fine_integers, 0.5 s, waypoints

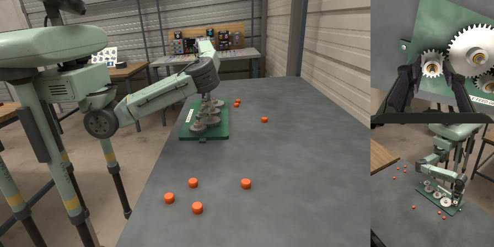R 541 426 49, 0 0 -100, 30 -95 0, 38. Base. Camera 639 -640 387, -19 89 -41, 98 16 -11
54088,42596,4939,-31036,-4748,14,3816,0,0,0

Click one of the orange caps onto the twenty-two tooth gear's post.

58595,42842,8835,-31054,-4696,-52,4237,-27,-26,-2
